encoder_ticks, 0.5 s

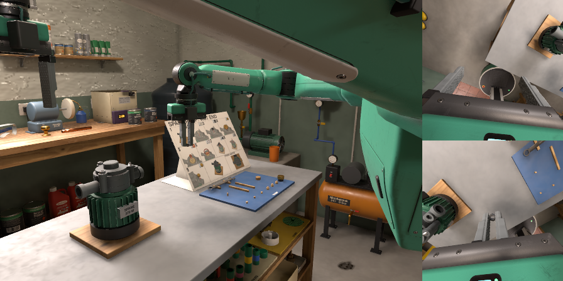R joints 86 53 -81 97 -92 95 -94, 613 -323 1060, 1 1 -100, -69 -73 -1, 12. L joints 114 33 -99 80 -71 97 -133, 657 192 1225, 0 0 -100, 0 -100 0, 110. Torso joints 686. Base. Camera 229 518 1265, 33 -92 -21, -94 -34 -1
3031,2656,1122,3147,1006,3131,982,12,3343,2419,918,2962,1240,3152,538,110,686,0,0,2048

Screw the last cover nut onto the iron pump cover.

3053,2466,1110,2987,999,3132,698,0,3342,2420,917,2965,1239,3150,539,110,689,0,0,2048
